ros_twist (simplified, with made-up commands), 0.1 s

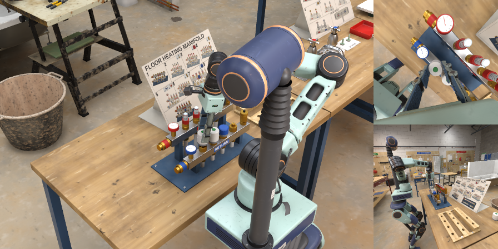R 351 -83 167, 8 12 -99, 87 -50 1, 39. Base. Camera -567 875 1253, 57 -54 -62, -69 -72 0

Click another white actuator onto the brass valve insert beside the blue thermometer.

twist: {linear: {x: 0.001, y: -0.001, z: -0.064}, angular: {x: 0.00, y: 0.00, z: 0.00}}
gripper: {position: 0.000}
cmd_vel: {linear: {x: 0.000, y: 0.000}, angular: {z: 0.00}}
